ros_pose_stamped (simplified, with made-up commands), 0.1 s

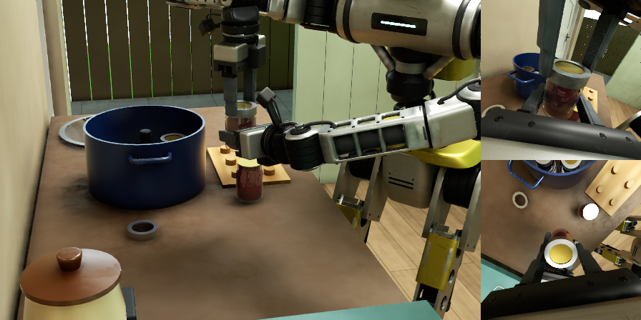R 410 -160 247, 0 0 -100, -99 -16 0, 58. L 408 -163 190, -34 -92 -18, -94 35 0, 57. Base. Camera 1369 592 637, -73 -57 -38, -62 79 0
right_pose: {position: {x: 0.4096, y: -0.1605, z: 0.2473}, orientation: {x: 0.761, y: -0.648, z: -0.003, w: 0.000}}
right_gripper: {position: 0.0575}
left_pose: {position: {x: 0.4080, y: -0.1630, z: 0.1903}, orientation: {x: 0.439, y: -0.629, z: 0.365, w: 0.528}}
left_gripper: {position: 0.0570}
base: {forward: 0.0000, left: 0.0000, turn_left: 0.000}

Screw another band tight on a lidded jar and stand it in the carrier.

right_pose: {position: {x: 0.4095, y: -0.1606, z: 0.2473}, orientation: {x: 0.759, y: -0.651, z: -0.002, w: 0.001}}
right_gripper: {position: 0.0518}
left_pose: {position: {x: 0.4080, y: -0.1630, z: 0.1912}, orientation: {x: 0.438, y: -0.628, z: 0.368, w: 0.527}}
left_gripper: {position: 0.0760}
